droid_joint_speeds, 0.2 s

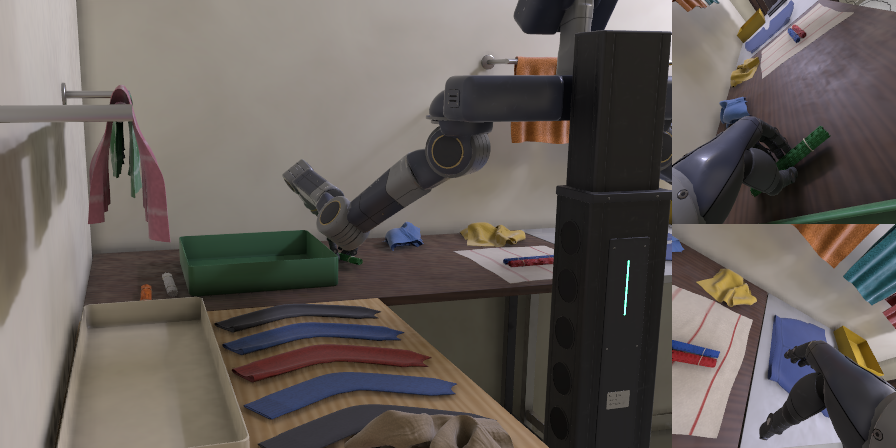R joints 91 62 -60 135 59 -104 40, 346 -343 173, 0 0 -100, 95 -32 0, 96, tips 15 -12 123, 21 106 124, 4 106 125, -13 107 122, -28 104 102. L joints 44 59 -45 53 75 -97 -82, 548 311 25, -1 0 -100, -19 98 0, 20, tips 16 -28 124, 22 -64 125, 5 -63 125, -13 -60 122, -28 -59 109. Torso joints 476. Base. Camera -1259 812 468, 95 -25 -19, -26 -97 0

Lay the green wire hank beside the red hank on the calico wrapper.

[0.00, 0.00, 0.00, 0.00, 0.00, 0.00, 0.00, 0.00, 0.000, 0.000, 0.000, 0.000, 0.000, 0.000, 0.000, 0.000, 0.000, 0.000, 0.000, 0.000, 0.000, 0.000, 0.000, 0.08, -0.04, -0.01, 0.39, 0.02, -0.04, 0.41, 0.95, 0.000, 0.000, 0.000, 0.000, 0.000, 0.000, 0.000, 0.000, 0.000, 0.001, 0.005, -0.005, 0.000, 0.000, 0.000, 0.000, 0.000, 0.000, 0.00]
